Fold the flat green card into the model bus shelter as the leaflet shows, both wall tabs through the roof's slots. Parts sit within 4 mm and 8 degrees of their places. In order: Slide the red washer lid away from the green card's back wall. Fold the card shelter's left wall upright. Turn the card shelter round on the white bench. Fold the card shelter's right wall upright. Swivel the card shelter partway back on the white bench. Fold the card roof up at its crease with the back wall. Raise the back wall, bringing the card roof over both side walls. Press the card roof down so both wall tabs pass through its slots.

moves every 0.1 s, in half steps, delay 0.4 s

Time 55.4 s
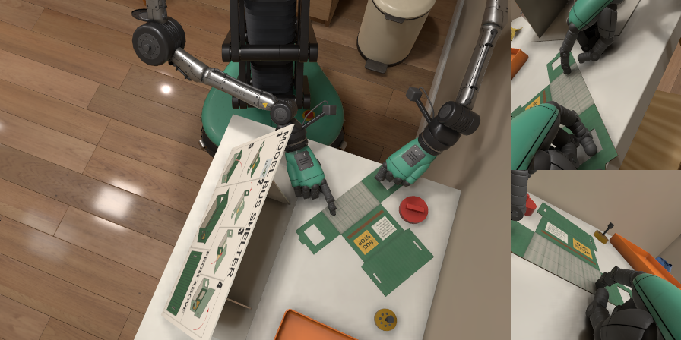C572 R525767324515592465534462414000t533578594i529612618m506540564r490538559l478538555e434722403 L569763336501600502581498559008t518469607i518438608m507455562r489457556l478458551e616693423

Ri500497502 L494478494520500473500
Ri500496502 L492480493520500473500
R498506499 L490482492522500474500
Ri499496502 L489482490522500474500
Ri499495503 L487482489520500473500
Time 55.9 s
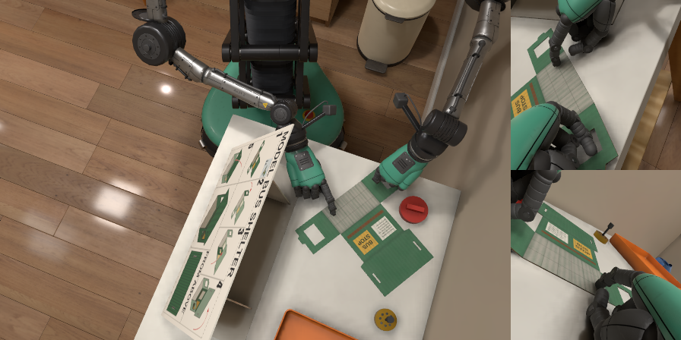C572 R525767324515592465534462414000t532579594i529612619m506540564r490538559l478538555e434722403 L568758335525595520577468556008t518469607i518438608m507455562r489457556l478458551e611695414

L487484489520500473500
L486486491519500475500t499494497i501508496
L492490493514500484500t500498499i501503499
Rt501499501i500494502 L497496497t500501500i500499500
hold
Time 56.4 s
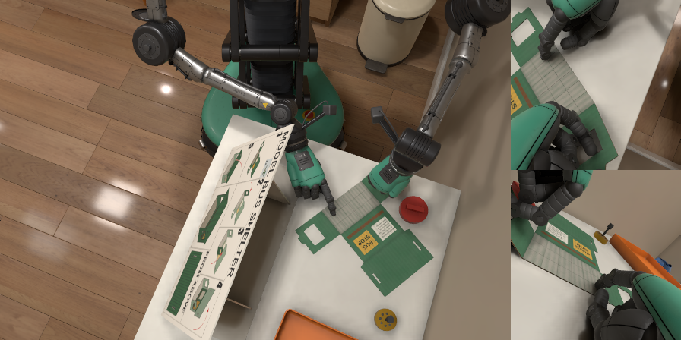C572 R525766324515592464534461414000t532578595i529612620m506540564r490538559l478538555e434722403 L566753334547580537565440547008t518469607i518438608m507455562r489457556l478458551e601696400

Lt500503500i500498500
Ri499494503 Lt499504500i499495500m500501504r500502504l500501503
Lm500502507
Ri499493503 Lt500502500m500502507r500502507l501502505
Rt500500499i499494502 Li500498500m500501507r500500504l500501503
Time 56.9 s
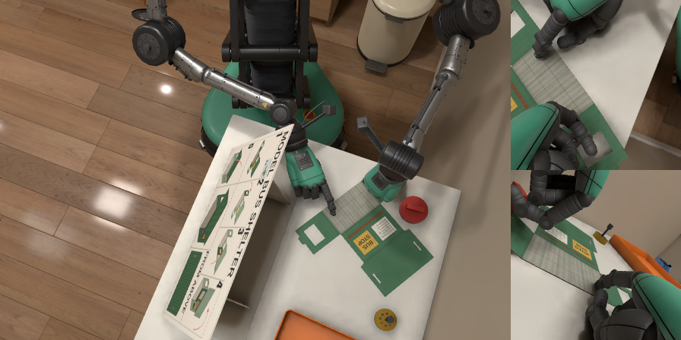C572 R525766324515592464534461414000t533578595i529611621m506540564r490538559l478538555e434722403 L565751333555572543559431542009t518470607i518437608m507455562r489457556l478458551e594695393

L506506502490500509500t500502500i500498500r500500504l500500503
L511514506480498523500m500499503l501501503
Ri499493502 L516516510475496530500t500502500i500498500r500500502l501501503
L516516510475498530500r500500502
Ri499492502 L514516509475498530500m500500501
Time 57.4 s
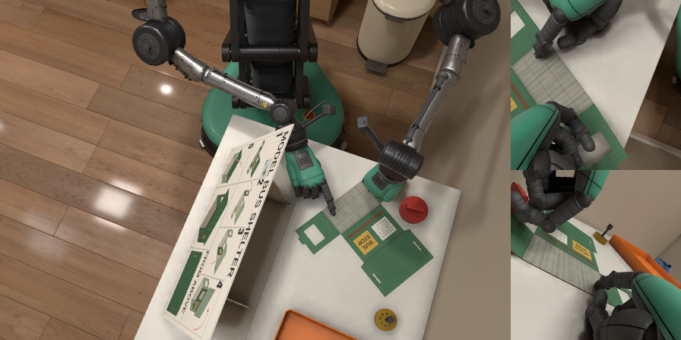C572 R525766324515592464534461414000t533577595i529611621m506540564r490538559l478538555e434722403 L565751333554573542559432542015t517474607i517432608m507457572r490459562l478460556e595695393

L514518509477498530500t500501500r500501501
Ri500492503 L514518509477500530500
Ri500492503 L514518509477500530500i500499500
L508518507477500530500
L503518503476500532500
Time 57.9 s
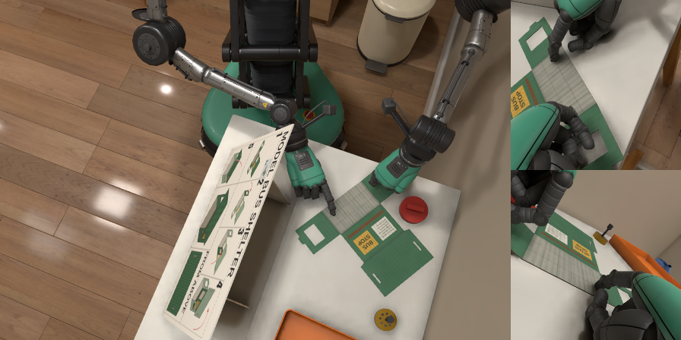C572 R525766324515592464534461414000t533578594i529611621m506540564r490538559l478538555e434722403 L568756335531592524573461556018t517476607i517430608m507456574r490459566l478461559e607696408

L500516500475500532500e518488535
Ri499491503 L501516498478500528500
L501510498485500518500
L501504498
hold
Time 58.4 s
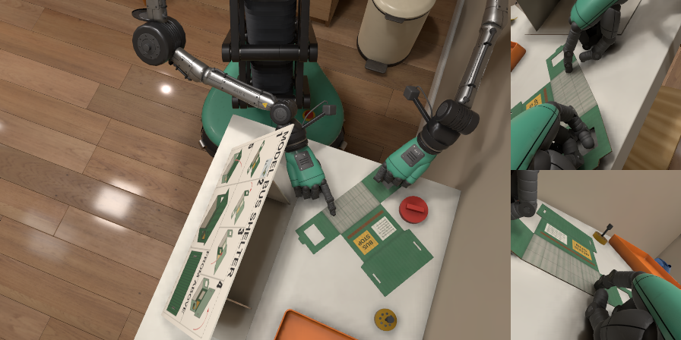C572 R525766324515592464534461414000t533578594i529611621m506540564r490538559l478538555e434722403 L569761336503600503579496561020t517477607i517429608m507456574r490460566l478461559e616693422

hold
L489502488497502503500
R497506501 L477500480493502508500
L479488480492502510500
L486474485492502510500t500499500i499500500
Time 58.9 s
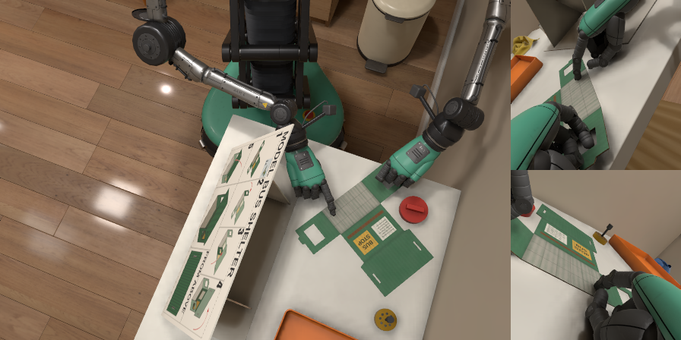C572 R525766324515592464534461414000t533578594i529610621m506540564r490538559l478538555e434722403 L569763335492599494579510561020t517477607i517429608m507456574r490460566l478461559e617692426

R499508502i499491503 L490466486491500514500i499499501
L491462482487500519500t500497500i500503500
L491460478483500524500t500496499i501504499m500500499
L487462475481500525500t500491497i501508497m500500497r500500497l501500498
L487470475482500521500t501488496i502510496
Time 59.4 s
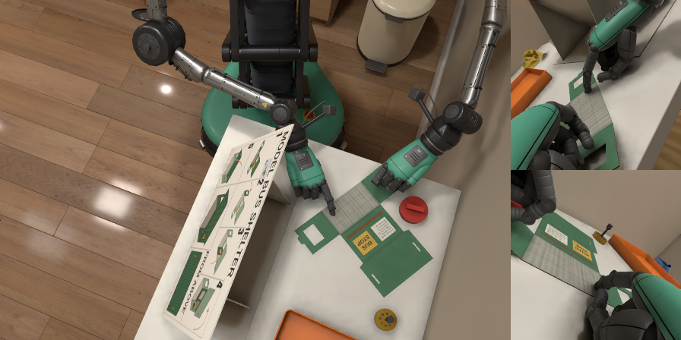C572 R525766324515592464534461414000t533578594i529610621m506540564r490538559l478538555e434721403 L564759331484598488579520558019t517477607i517430608m507456574r490460566l478461559e616695425

L488478479485500518500t501492497i501507497m500500497r500500497l501499497
L487484481488500517500t500506502i499494503m500500502r500500502l500500502
Ri500492503 L486484480488500517500r500500502l500500502
L476482477485500518500
L465484471485500520500r500500501l500500501
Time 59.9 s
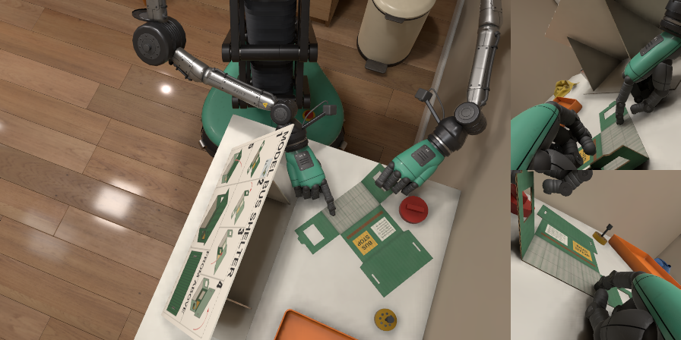C572 R525766324515592464534461414000t533578594i528610621m506540564r490538559l478538555e434722403 L560749324464590473572544553003t518466604i519440605m507456572r490460564l479461557e614700427

L456494466490500516500
L453502463496500507500
Ri501492503 L453514463501500498500e475510462
L456526466504500495500e479504461
L463532471504500493500e478504465
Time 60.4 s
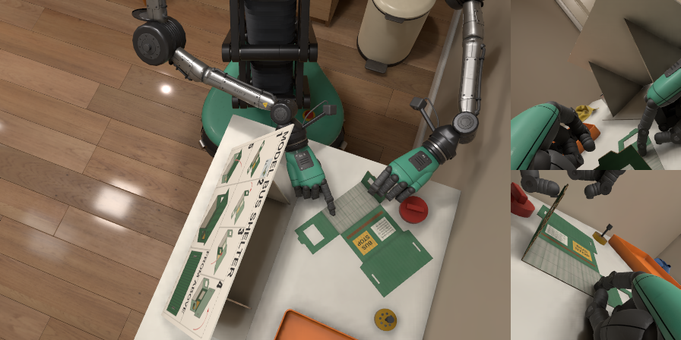C572 R525766324515592464534461414000t533578594i528610622m506540564r490538559l478538555e434722403 L553744317450578463563562547015t518474606i517432608m507456574r490460566l478461559e607709426

Ri500493502 L468536476507498492500
L477538482508498490500
L484536486505500491500
L488530492504500493500
L493522496
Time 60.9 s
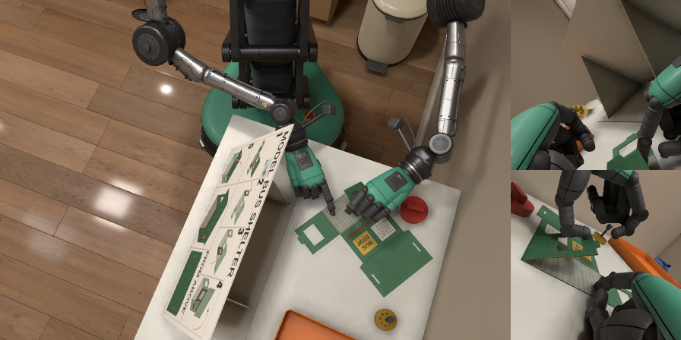C572 R525766324515592464533461414000t533578594i529610622m506540564r490538559l478538555e434722403 L542750309452580465564560548015t518474606i517432608m507456574r490460566l478461560e599713416

Ri500492502 L497512497501500498500
L499510497501500498500
Lt499500501
L498506499
L501494503499500504500
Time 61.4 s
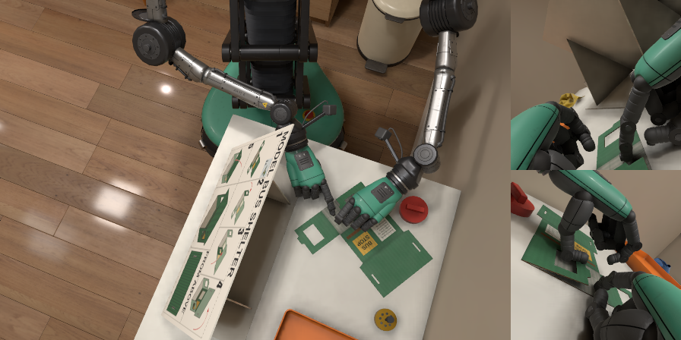C572 R525766324515592464533461414000t533578594i529610622m506540564r490538559l478538555e434722403 L538758306457584468568554550014t518474606i517432608m507456574r490460566l478461560e595713411

L509478505496500507500
L519460513492500510500
L528450522492500512500
L538452530492500512500
L546462532492502510500
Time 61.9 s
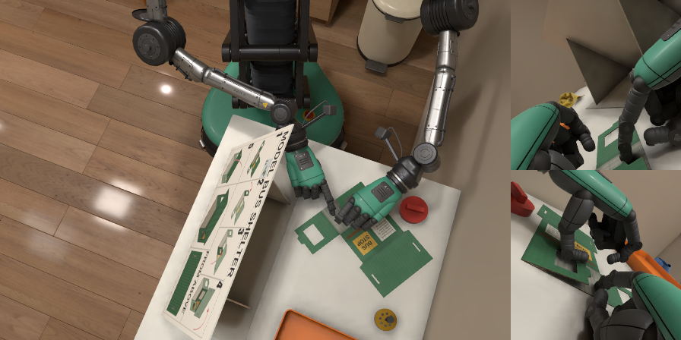C572 R525766324515592464533461414000t533578594i529610621m506540564r490538559l478538555e434722403 L539757307457584468567554551014t517473606i517432608m507456574r490460566l478461560e595713411

L545476534e532486538
L544486534500500500500e533480534
L544494532503500497500e528480530
L540496530504500495500e526478528
L527492526510496491500e535464522
